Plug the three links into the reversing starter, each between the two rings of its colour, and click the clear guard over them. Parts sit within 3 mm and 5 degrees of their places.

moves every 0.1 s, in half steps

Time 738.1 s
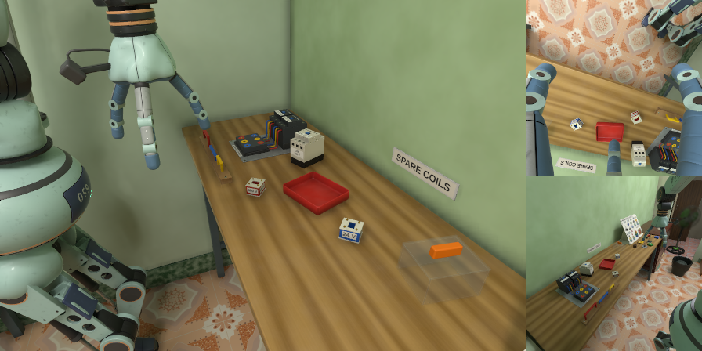C531 R458553367500600500483500598142t500418647i571541647m429541647e393448407

Rt500501500i499500500m501500500
R500504513500506500500t500512500i490494500m510494500
R499512533500516500500
R500520555499526502500t500510499i491495499m509495499
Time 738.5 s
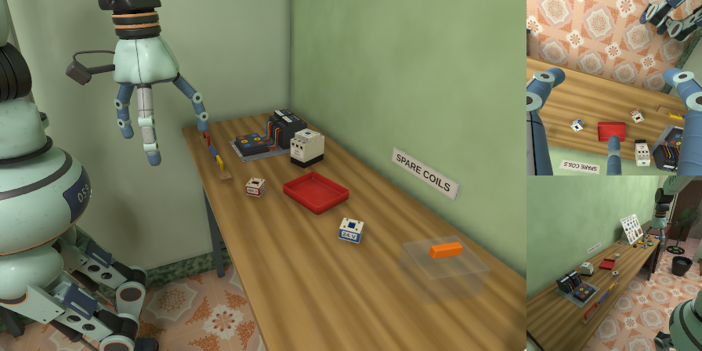C531 R458554372500600500491500600125t500429647i561535647m439535647e393447408

R498526572497534501500t500507499i491495499m509495499
R500530587497538501500t500506500i490495500m510495500
R499534598499540502500t500506500i490494500m510494500
R499538606500540500500t500506500i489494500m511494500
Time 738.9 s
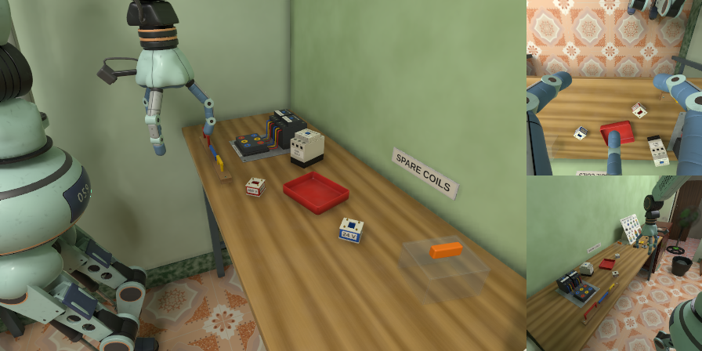C531 R458561391498600498520503598103t500437647i550529647m450529647e392447413

R500540614500540500500t500507500i490494500m510494500
R499542617500540500500t500508500i490494500m510494500
R498544619499540502500t500508500i490494500m510494500
R498542619499540502500t500509500i490494500m510494500
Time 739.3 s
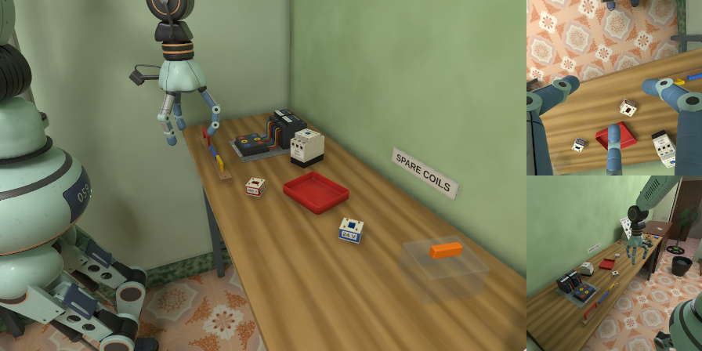C531 R458571417497600496548505588079t500447646i538522647m462522647e396448419

R499542617500540500500t500509500i490494500m510494500
R500542620502540501500t500511500i490494500m510494500
R500542620502540501500t500512500i494497500m506497500
R501544616500540500500t500512500i496497500m504497500
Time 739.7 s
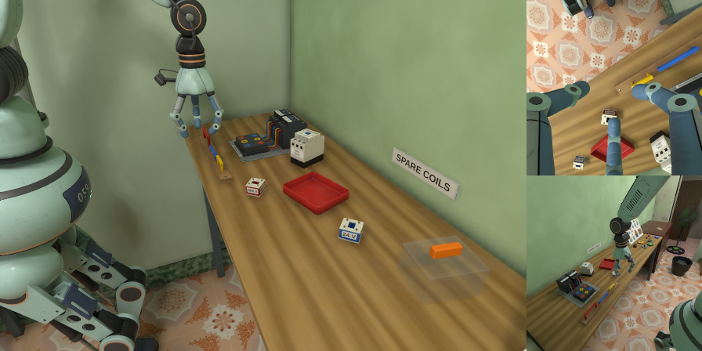C531 R458580443496600496572506569054t500460647i528516647m472516647e403452428

R500546615500542500500t500512500i497498500m503498500
R500550611502540501500t500502500i495497499m505497499
R500552605502540501500t500507497i486492495m514492495
R501554589500536500500t500504499i495498499m505498499
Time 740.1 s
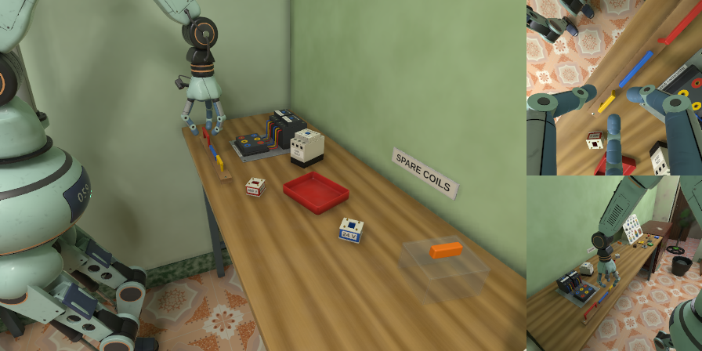C531 R458591466494600497589507545035t500469645i520511644m480511644e412460440

R501554572500530500500t500512497i490494496m510494496
R502548552502520501500t500499501i503502501m497502501
R501542534502510501500t500498502i507504503m493504503
R500534518i509505503m491505503
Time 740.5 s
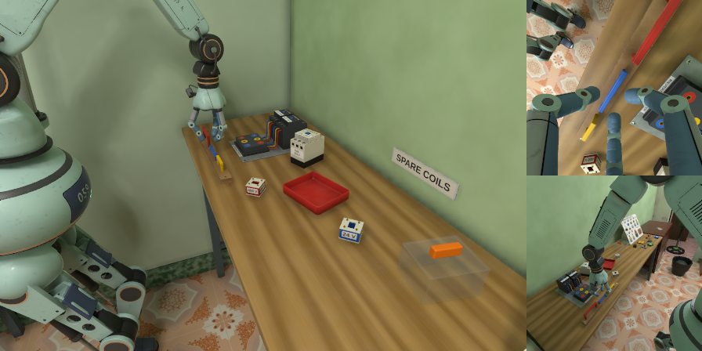C531 R458601477493600497594507533037t500471646i522513646m478513646e418468449

R499524506
R500514500
hold
R500500500
hold
Rt500502500i499500500m501500500
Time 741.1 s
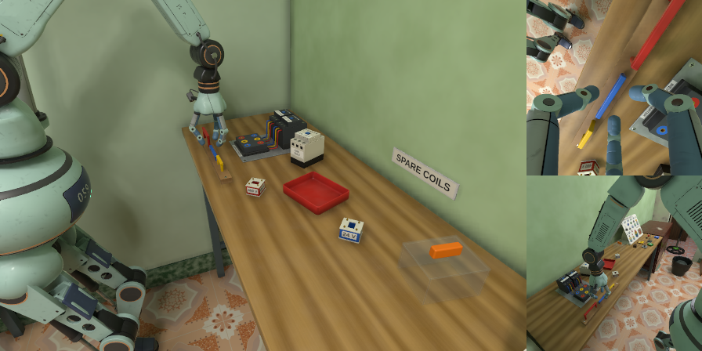C531 R458603477493600498594507533042t500471647i525515646m475515646e420470450

R505506494t500505500i496498500m504498500
R510518485500498500500t500505500
R510526485500496500500t500505500i496498500m504498500
R505526489t500505500i496498500m504498500
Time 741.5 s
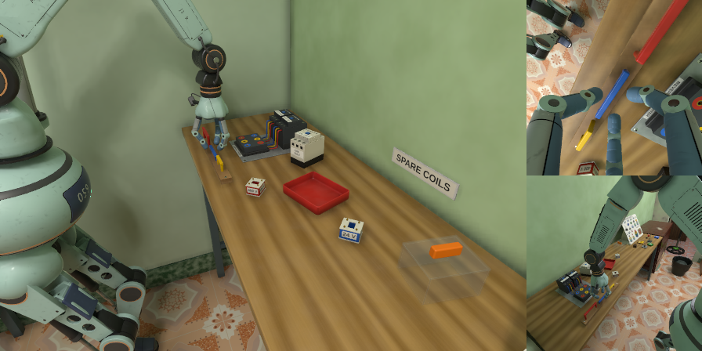C531 R459607475493600498593507535034t500476647i522513646m478513646e422472450

R503520495t500505500i496498500m504498500
R499514497t500505500i496497500m504497500
Rt500505500i496497500m504497500
R500502500t500505500i496497500m504497500
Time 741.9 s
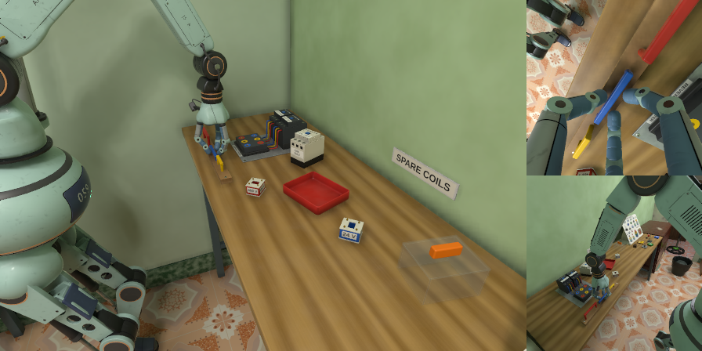C531 R460610474493600498593507535023t500482647i517510646m483510646e423474450

Rt500505500i496498500m504498500
Rt500505500i496498500m504498500
Rt500501500i496498500m504498500
Ri495497500m500499500
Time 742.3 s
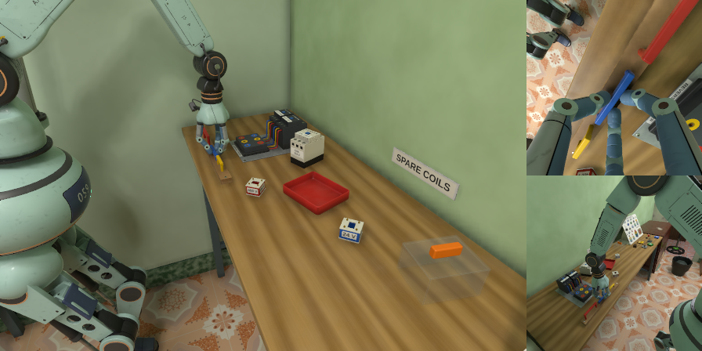C531 R460610474493600498593507535015t500486647i514509647m486508647e423474450

hold
Rt500500499i495496499
Ri494496499m499500500
Rt500502499i498498499m501500500
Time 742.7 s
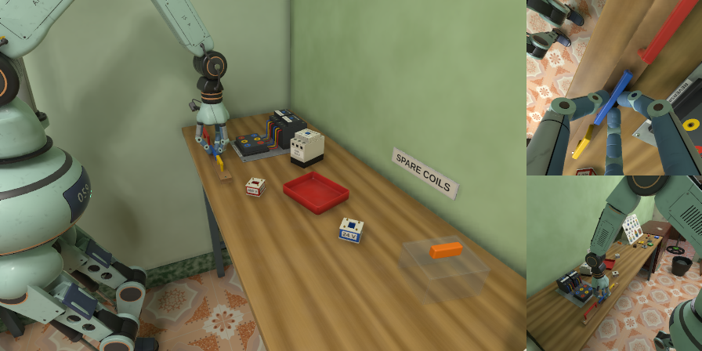C531 R460610474493600498593507535013t500484647i510506647m486508647e423474450

Rt500511496i491494494m511494495
Rt500518491i483489487m519489488
R500492500t500521488i478485482m522487484
R500482500i482485485m516488488
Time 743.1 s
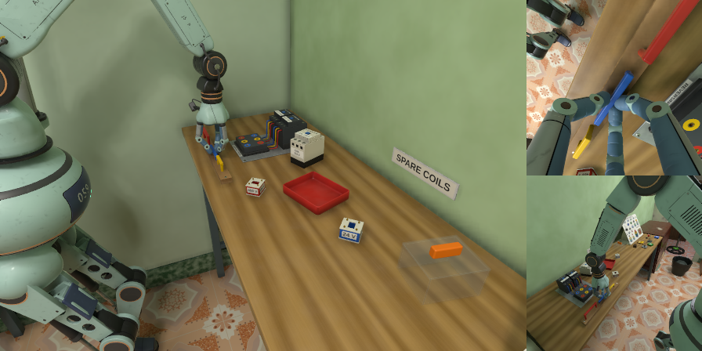C531 R460609474493600498593507535004t500487646i505506645m493506644e423474450

R500470500t500520488i483485486m514488489
R502460501t500519489
R510448507500506500500i484484486m514487489
R523438513500516500500
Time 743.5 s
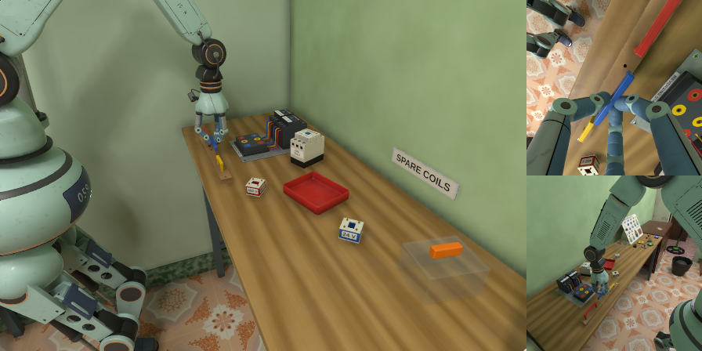C531 R460601474494600498594507534004t500487646i505506644m493506644e419469448

R542444523500528500500
R561466534500536500500t500520489i485483487m513487490
R571486541500540500500
R574498540500540500500
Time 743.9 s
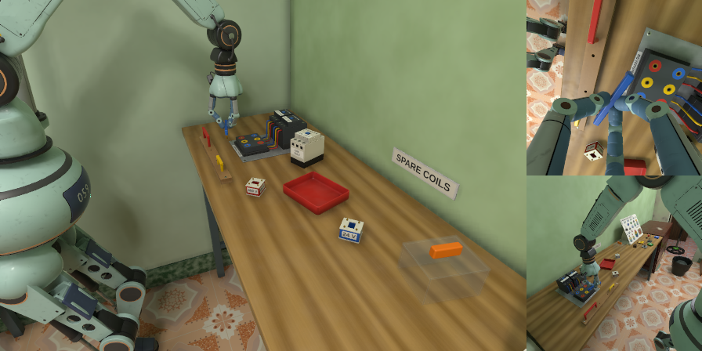C531 R473592481493600499599507509004t500487646i505506645m493506644e421471449

R570502539500538500500
R563504535500538500500i486482487m512486490
R547510527500534500500
R533516518501524498500
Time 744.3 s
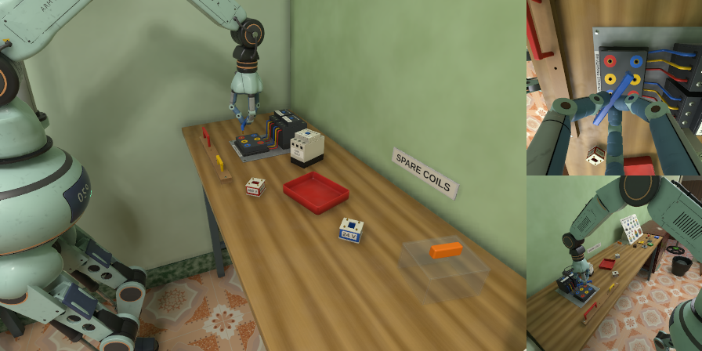C531 R486594489492600501598508481004t500486647i505505645m493505644e428482453

R518516509501514498500
R505514503
Rt500521487i487482487m511486490
R500504500
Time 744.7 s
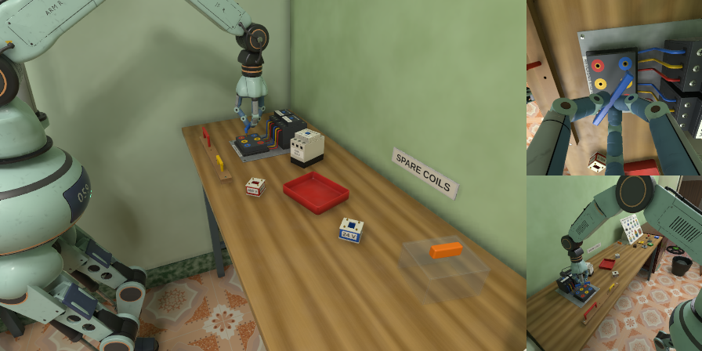C531 R488596490493600501596507475004t500486647i505505645m493505644e430485454

hold
R500500500i488482487m510487491
hold
R500504500500498500500
R497514501500496500500
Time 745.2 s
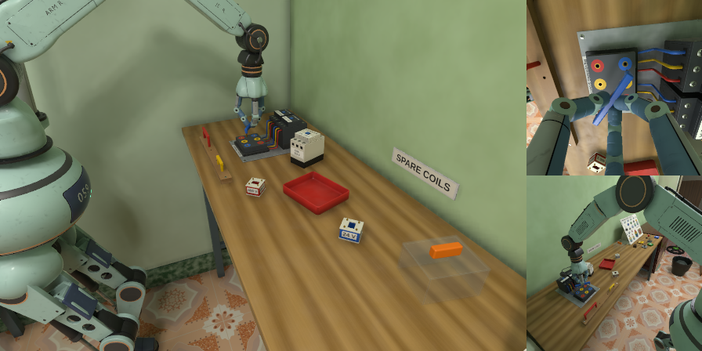C531 R489597490493600501597507475004t500486646i505505645m493505644e430485454

R497520501500494500500t500522487i489481488m509486492
R499522502
R499520502501498498500
R499520502
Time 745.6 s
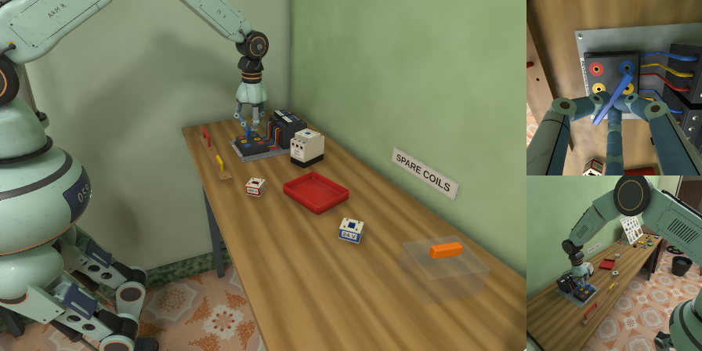C531 R488601490494600501597507478004t500486646i505505645m493505644e431487455

R500516500
R500514500i490481488m508486492
R500510500
R500508500
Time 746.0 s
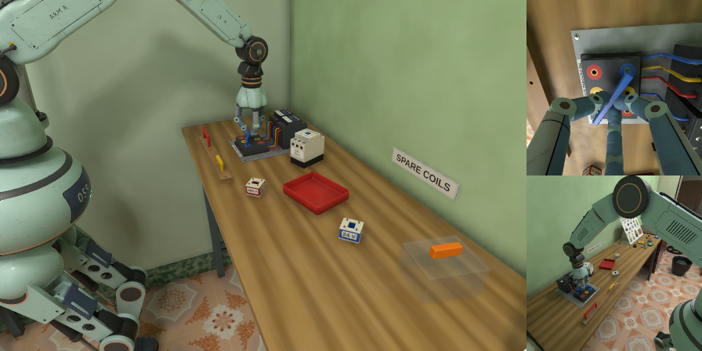C531 R488605490494600502597506478004t500486647i505505645m493505644e432489455

hold
R500502500t500523487m507486493
hold
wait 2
R500506500t500535474i481477479m516481484
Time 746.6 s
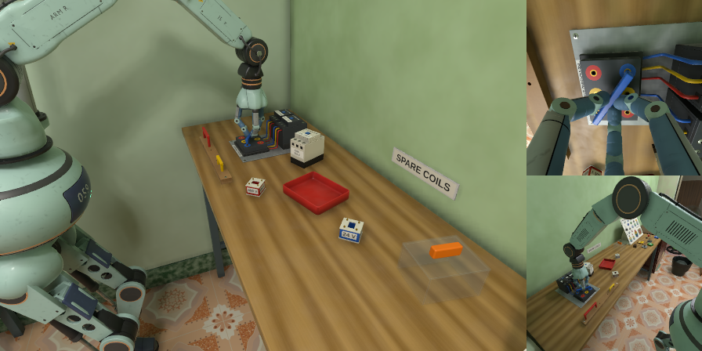C531 R488605490494600502597506478004t500486647i505504645m493505644e432489455

R500514500t500537471i478476475m519479480
R500520500t500535473i478475475
R500524500t500533476
R500532500i479475476m519479481
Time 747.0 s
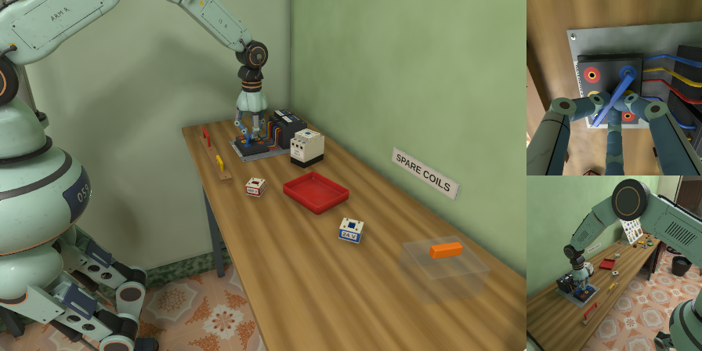C531 R488607490494600502597506478002t500487646i504504644m493504643e433490456

R500540500t500530480i471481470m528483473
R498538499
R498532499i472482472m528484475
R500524500
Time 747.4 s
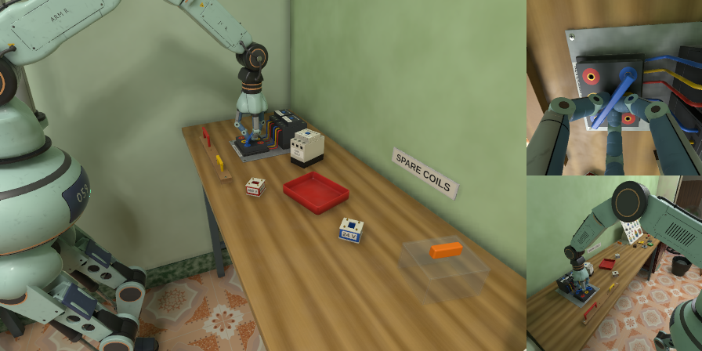C531 R488608490494600502597506478002t500487645i503505643m494504642e434491456

R500514500
R500506500
R500500500
R500500500
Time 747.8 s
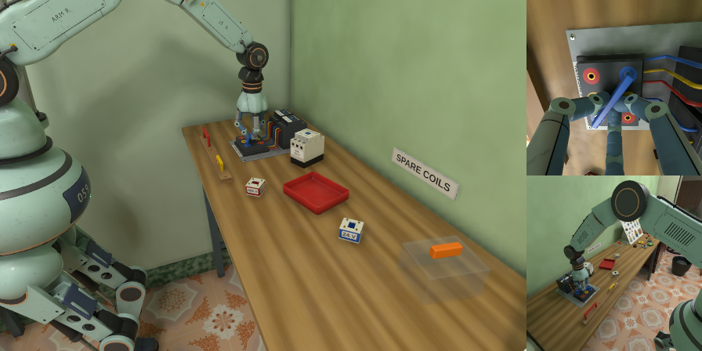C531 R488608490494600502597507478002t500486646i503505643m494504642e433491456

R500500500
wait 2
Rt500517491i484489488m516491489
R500498500t500500499i499500500m501500500
Rt500498500i502501500m498501500
R500496500t500496500i503502500m497501500
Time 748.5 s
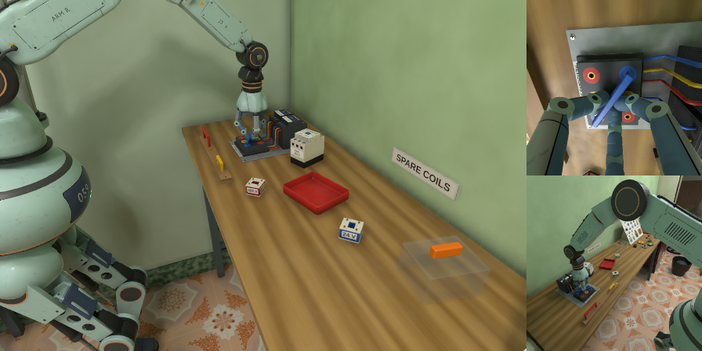C531 R488608490494600502597506478006t500484646i505506644m492506644e433491456

Rt500493500i510504501m494503501
R498494499t500492500i511504502m492504502
R498484499t500497500i511504502m492504502
R499470497500498500500m494503502
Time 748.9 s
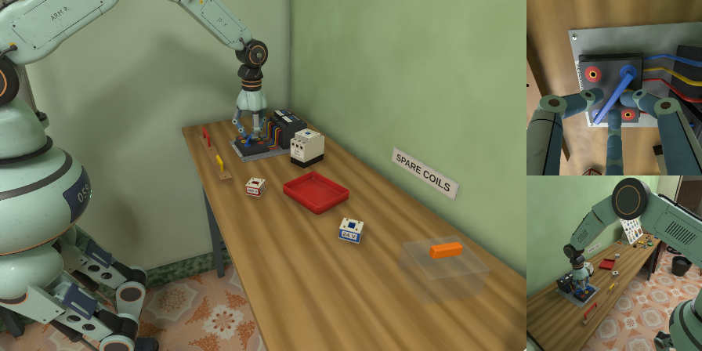C531 R488606490494600502597506478024t500476646i515510646m485509645e432489455

R495452491499492502500
R487446476499484502500i502500500m498501501
R472460448500474500500
R456482421500468500500
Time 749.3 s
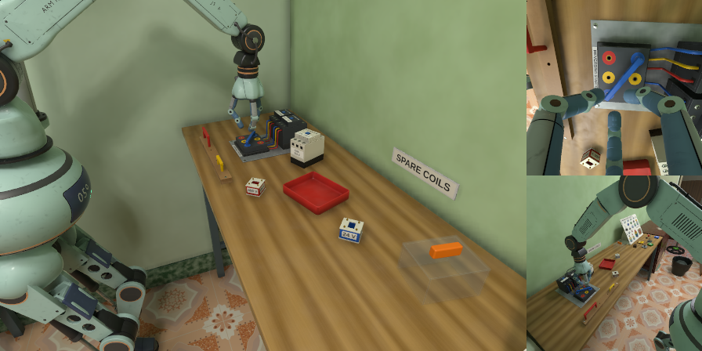C531 R485596484494600501599506490028t500478646i519511646m482511646e428480451

R451494409500466500500m499500500
R449500408499466502500
R451504409499466502500
R453508413497466501500
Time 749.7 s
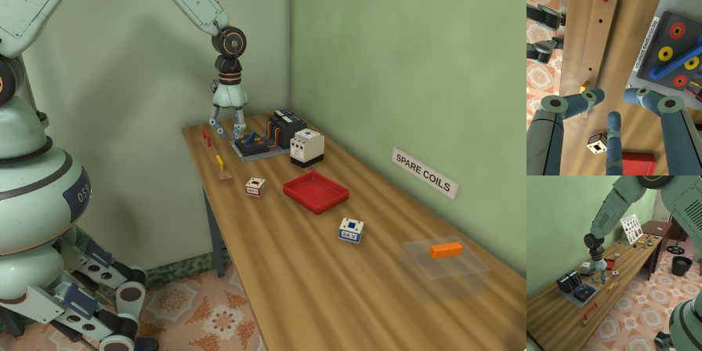C531 R473596464494600500598506516028t500478646i519511646m481511646e423469441

R462522432497470501500
R475538455499476502500
R487542476499484502500
R496534494500492500500
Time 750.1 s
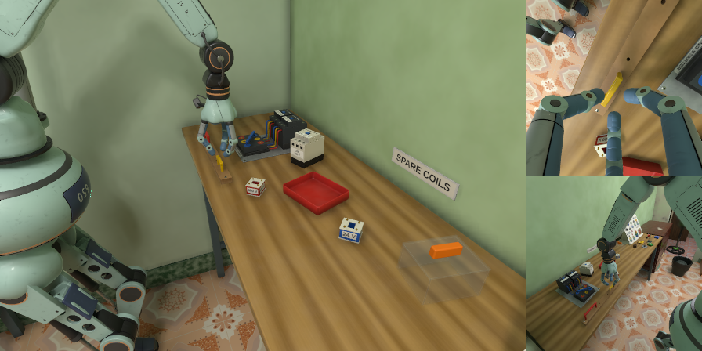C531 R467602453493600498594507534028t500478646i519511646m481511646e423469438

R499526502
R500518500
hold
R500502500
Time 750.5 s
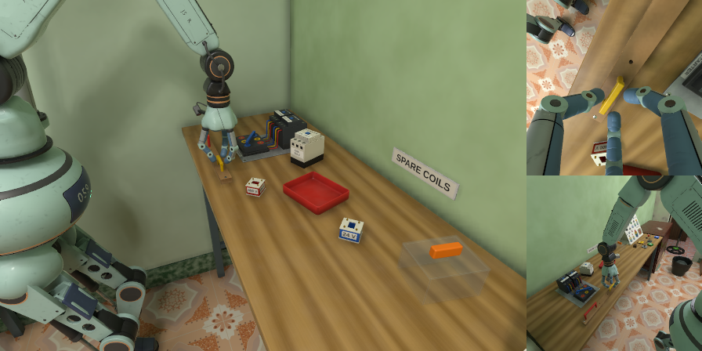C531 R467606453493600498593507535028t500478646i519511646m481511646e425471438

hold
hold
R499502502498500499500t500504500i497498500m504498500
R497506501
Rt500504500i497498500
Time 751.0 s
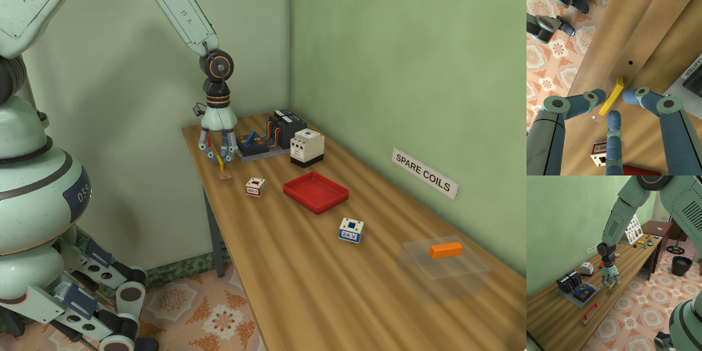C531 R467607453494600497593507535023t500481646i517510646m483510646e426472439

Rt500504500i496498500m504498500
Rt500504500m504498500
Rt500504500i496498500m504498500
Rt500504500i496498500m504497500
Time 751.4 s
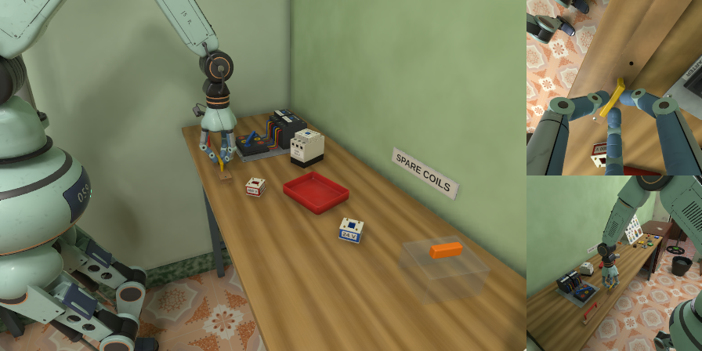C531 R467607453494600497593507535015t500485647i514508646m487508647e426472439

Rt500499500m502498500
Ri496497500m499500500
Ri495497500
Ri495497500
